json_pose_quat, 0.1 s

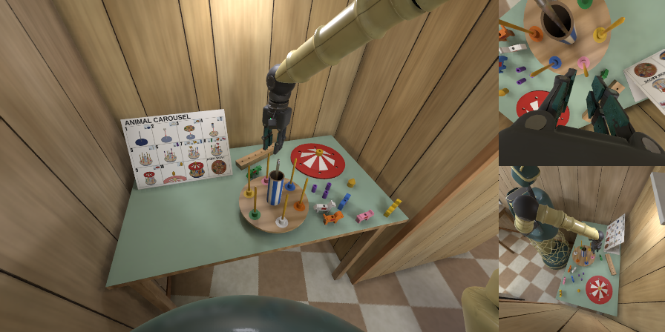R 722 -55 235, -2 2 -100, 52 85 1, 30. Base. Head 3 43. Camera 133 4 675, 73 3 -68, 5 -100 0
{"arm": {"position": [0.722, -0.055, 0.235], "rotation": [0.012, -0.269, -0.963, -0.009], "gripper": 0.030}, "base": [0.000, 0.000, 0.000], "head": [0.047, 0.749]}

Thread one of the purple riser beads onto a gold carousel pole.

{"arm": {"position": [0.717, -0.099, 0.249], "rotation": [0.062, -0.290, -0.955, -0.020], "gripper": 0.036}, "head": [0.048, 0.750]}
